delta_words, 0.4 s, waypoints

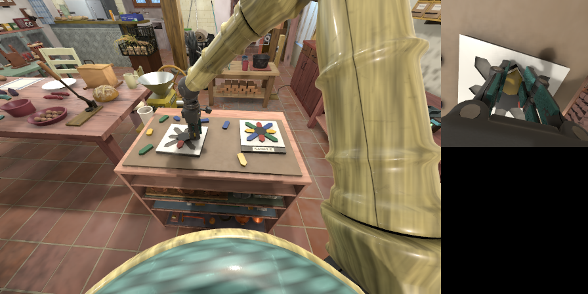R -125 479 577, 0 100 0, -13 0 -99, 28. Head -9 45. Camera 553, 0 71 70, 100 0 0

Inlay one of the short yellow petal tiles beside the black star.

R left 1 down 8 away 2 close 28
